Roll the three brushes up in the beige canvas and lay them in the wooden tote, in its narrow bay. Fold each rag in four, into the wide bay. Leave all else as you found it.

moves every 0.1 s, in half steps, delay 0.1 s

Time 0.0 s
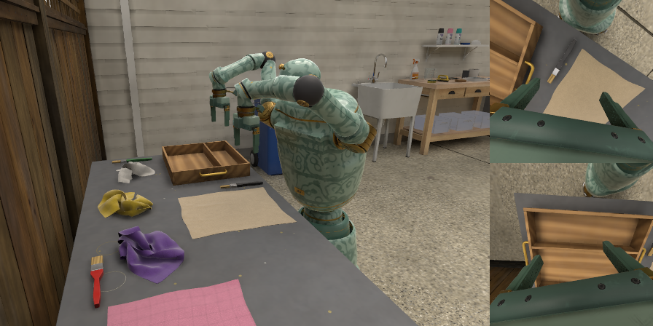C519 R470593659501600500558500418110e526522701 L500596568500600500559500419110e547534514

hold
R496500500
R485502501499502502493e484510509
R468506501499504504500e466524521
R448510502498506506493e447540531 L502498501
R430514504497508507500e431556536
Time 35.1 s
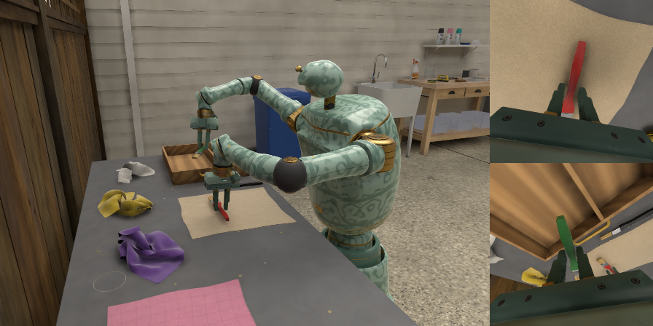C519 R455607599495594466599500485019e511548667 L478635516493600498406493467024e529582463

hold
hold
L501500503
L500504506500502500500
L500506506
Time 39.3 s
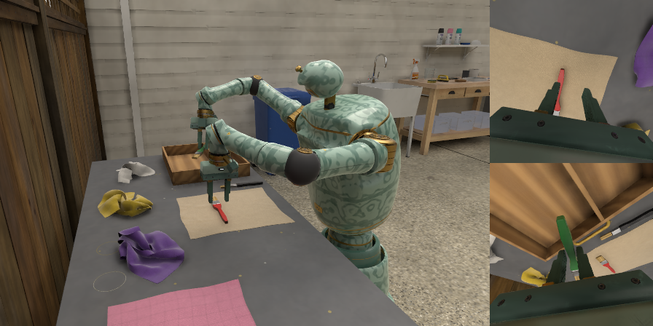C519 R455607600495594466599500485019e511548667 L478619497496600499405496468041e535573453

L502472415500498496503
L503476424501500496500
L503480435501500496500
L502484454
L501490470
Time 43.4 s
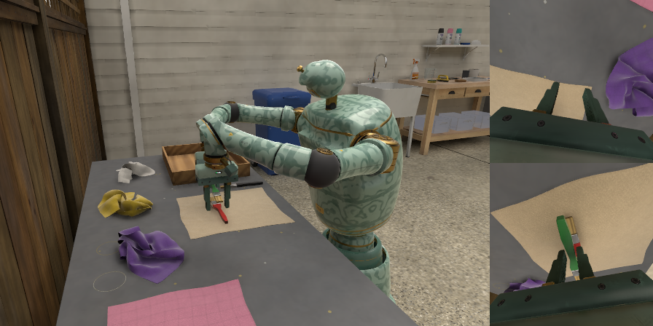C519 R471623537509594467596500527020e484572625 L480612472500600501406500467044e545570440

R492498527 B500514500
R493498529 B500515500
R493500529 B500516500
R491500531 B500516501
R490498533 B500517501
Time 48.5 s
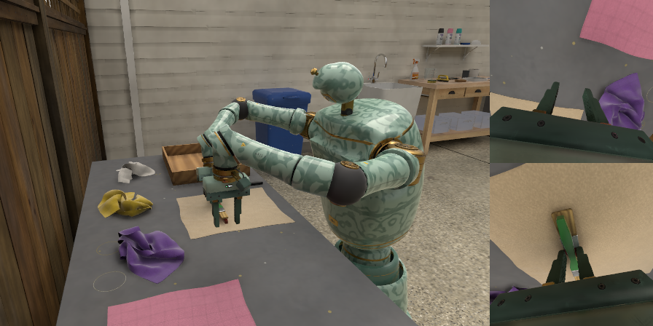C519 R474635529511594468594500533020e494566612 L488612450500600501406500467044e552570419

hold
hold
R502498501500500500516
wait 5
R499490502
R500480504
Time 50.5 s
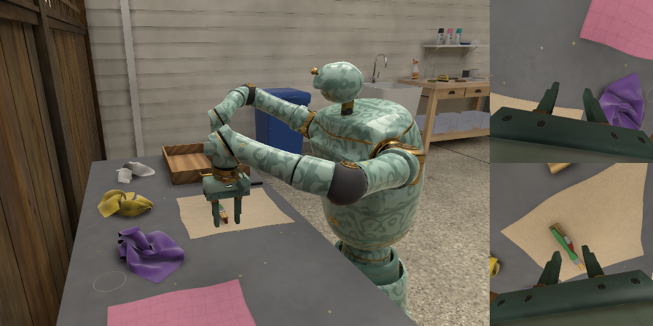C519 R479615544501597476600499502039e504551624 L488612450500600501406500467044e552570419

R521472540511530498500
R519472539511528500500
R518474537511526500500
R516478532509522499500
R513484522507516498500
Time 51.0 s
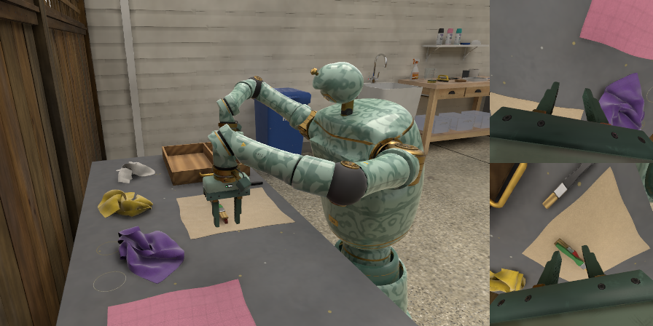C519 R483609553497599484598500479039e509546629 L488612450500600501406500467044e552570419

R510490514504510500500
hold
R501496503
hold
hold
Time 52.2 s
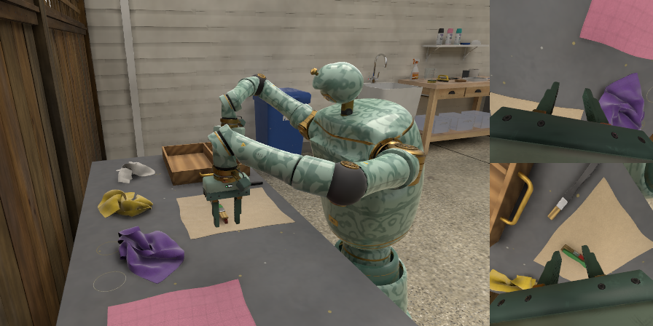C519 R483606559494599487595501468039e513543632 L488612450500600501406500467044e552570419

R489488541503518503500e525490520
R489488547503520503500e528492523
R489488551501522503500e533492525
R492488555499524502500e538494529
R494488560499528502500e539498532
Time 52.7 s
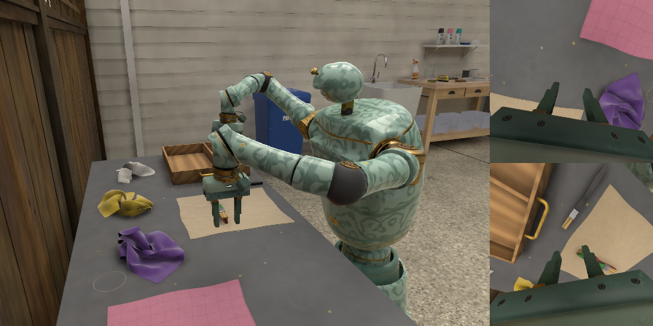C519 R480603570490599489588504452039e520541638 L488612450500600501406500467044e552570419

R496488562499530502500e540502535
R500490562497530501500e542506535
R503496561494532500500e544512536
R505498560492532499500e546518537
R509502557491532496500e544522536
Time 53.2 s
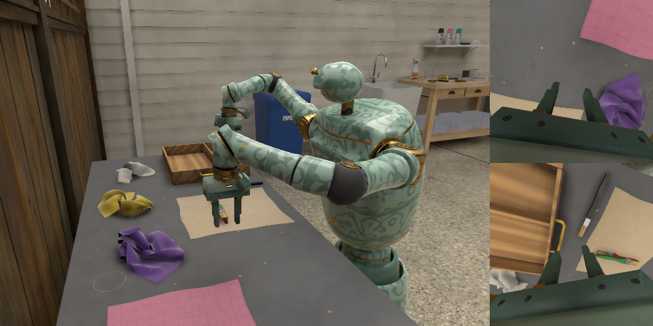C519 R479602588486598488569501428039e533544650 L488612450500600501406500467044e552570419

R513506552489532496500e542530535
R513512544487530495500e539536534
R515516534486528492500
R517520523485526490500
R518524513485522490500e517548522
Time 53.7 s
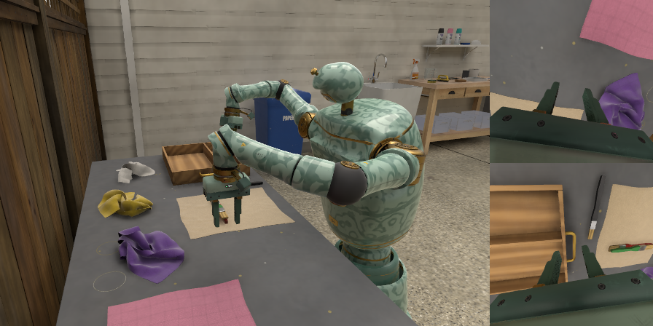C519 R482605597487597480550488414039e541552657 L488612450500600501406500467044e552570419

R519526501483518489500e511558521
R519528490483516489500e504562517
R516526480483512487500e496558511
R516526470484510485500e487556506
R515522461486506486500e480548501
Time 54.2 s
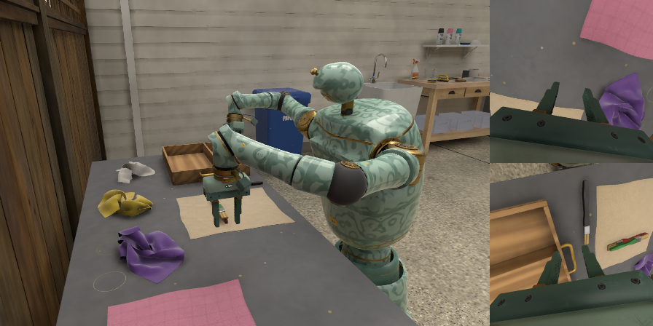C519 R486611595493594466534470411039e544566662 L488612450500600501406500467044e552570419

R515520454490502488500e472542496
R514514452492500488500e467536492
R515512450493498489500e463530486
R517508451497496490500e459526484
R516504453501494492500e456522481
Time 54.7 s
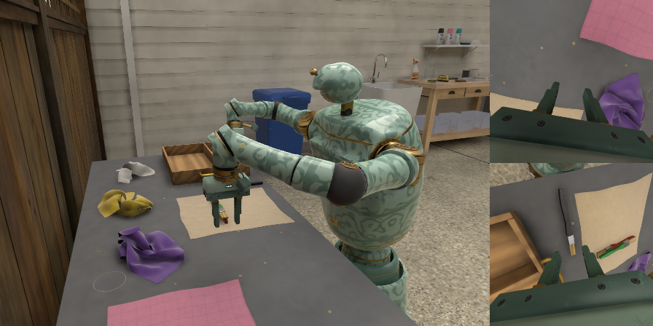C519 R491616582504591459530460413039e534578659 L488612450500600500406500467044e553570419

R515502454503494493500e455514479
R513502460506494496500e457496477
R513500466510494497500e463478480
R512496473511494498500e467468481
R512496479513496499500e469468480
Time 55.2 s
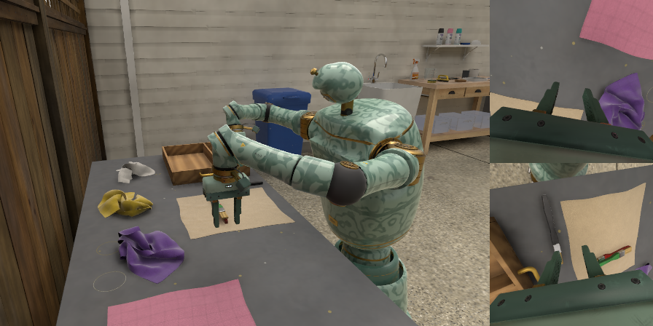C519 R494617573510593465532463413039e526578654 L488612450500600500406500467044e552570419

R508496486515498499500e473468481
R505496491516500502500e479466483
R505494498518500504500e481464482
R503494503518502504500e487462482 Le500500500
R502494507518502504500e491462484
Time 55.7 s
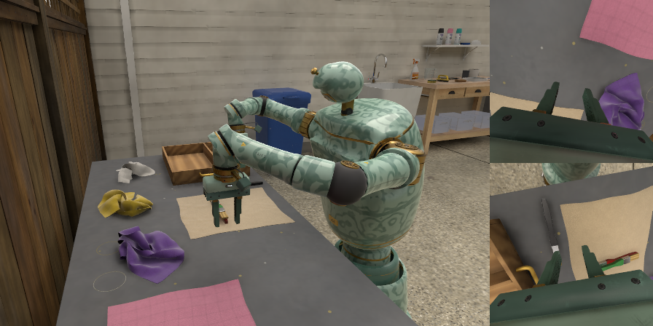C519 R495616570508597479534477409039e519569649 L488612450500600500406500467044e552570419

R500494511516504504500e495464485
R499492513516504504500e498462489
R499490515513506505500e501464487
R497492514513506505500e501472492
R497494514511506504500e501478492
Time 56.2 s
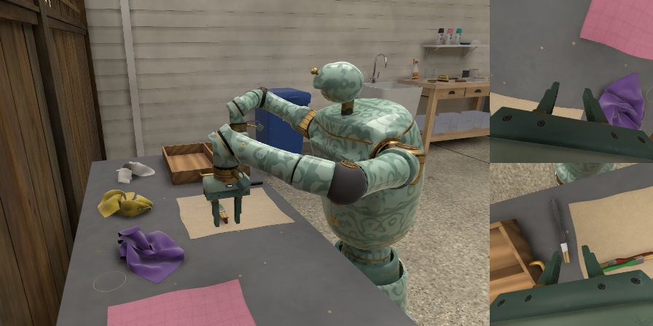C519 R495614574503600493530492405039e518558645 L488612450500600501406500467044e552570419

R498494512509504504500e503476493
R500492511507504503500e504480495
R501494509507504503500e503482497
R500496506
R499496504
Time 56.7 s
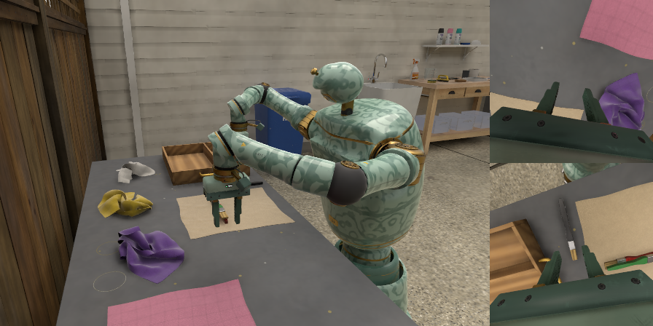C519 R494613576501600499526499404039e519554644 L488612450500600500406500467044e552570419

hold
hold
hold
R502508501
R502520501502500501500
R502536501e490530505
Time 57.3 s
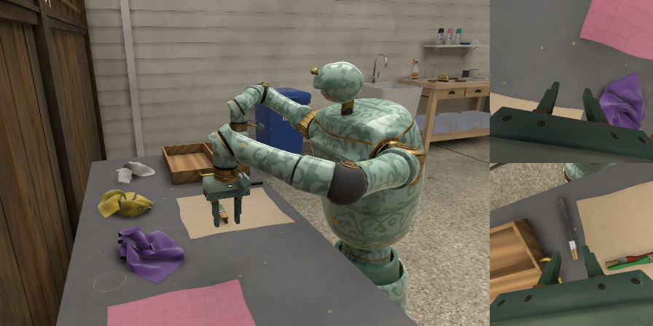C519 R494615576500600500526500404039e518555644 L488612450500600500406500467044e552570419

R501550503e489540507
R500564504e490540505
R501572503499500502497
R501568503
R499558502
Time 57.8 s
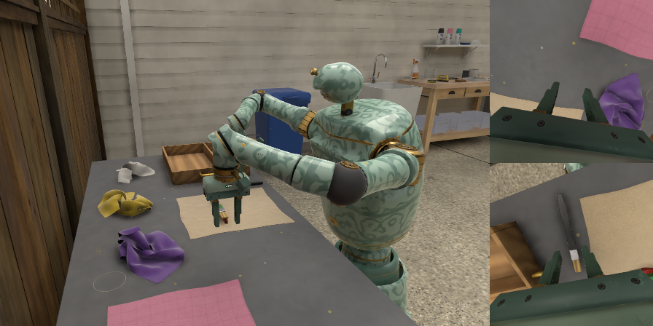C519 R494629577500600501526500404035e516562645 L488612450500600500406500467044e552570419

R500544500e494526500 Le500502500
R502530501e496524500
R502518501e499514502
R500510500e498506499
Re500500500
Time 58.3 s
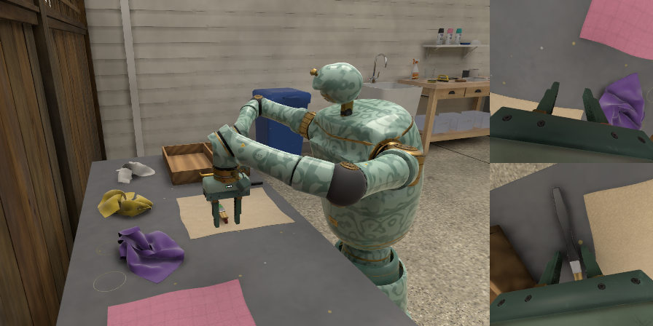C519 R493639577500600500526500404036e514568645 L488612450500600500406500467044e552570419

R502500501
hold
hold
R500500500500500500493
hold
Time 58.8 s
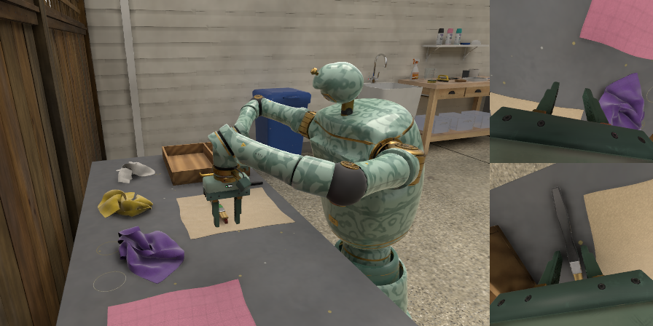C519 R494639577500600500526500404028e514568645 L488612450500600500406500467044e552570419

R502498501500500500493
hold
R502498501500500500493
hold
R500500500500500500493
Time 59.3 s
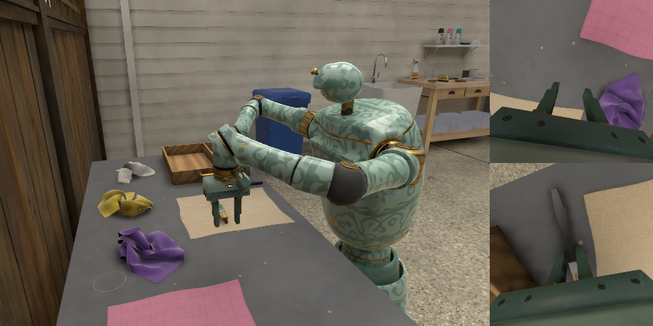C519 R494639577500600500526500404017e514568645 L488612450500600500406500467044e552570419

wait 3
R502490501
R503476499
R501458498
R501444498
R500436496500496500500
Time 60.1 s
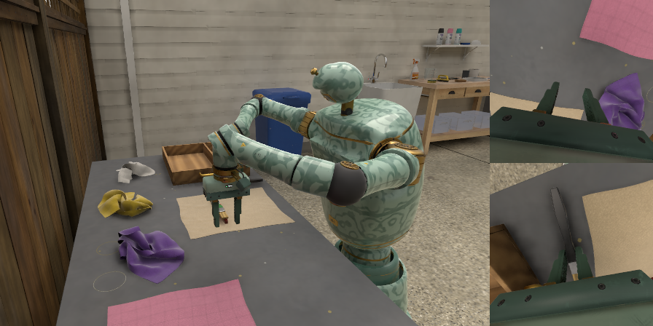C519 R494634577500600500526500404017e515567645 L488612450500600500406500467044e552570419

R498440489500490500500
R493456478500482500500
R490472470500476500500
R489486466500470500500
R489494462500468500500
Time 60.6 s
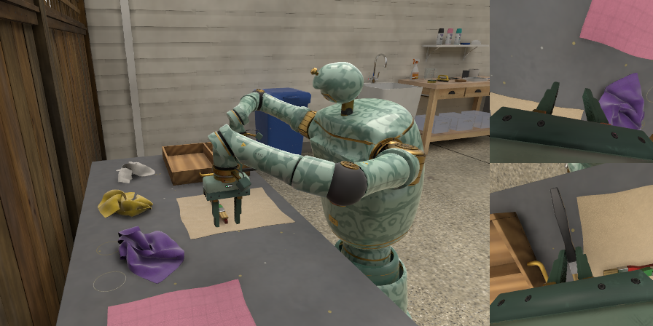C519 R492621572500600500540500408017e512560640 L488612450500600500406500467044e552570419

R488500459499468502500
R488498459499466502500
R488498459499466502500
R488498459500468500500
R487498461500468500500
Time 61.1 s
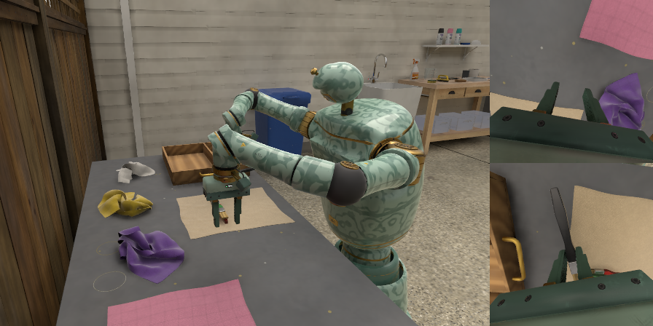C519 R489621562499600500563501423017e506559632 L488612450500600500406500467044e552570419

R489498462498466499500
R489498462497466501500
R487498461499466502500
R487498461499468502500
R488498459500468500500
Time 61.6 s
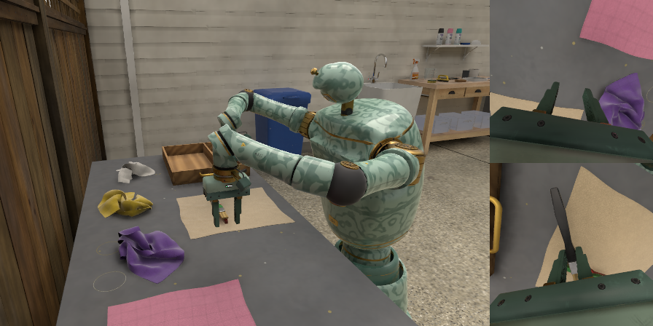C519 R486621552500600500584500445017e500559623 L488612450500600500406500467044e552570419

R490498460499466502500
R489498462499466502500
R487498461499468502500
R487498461500468500500
R489500462500466500500
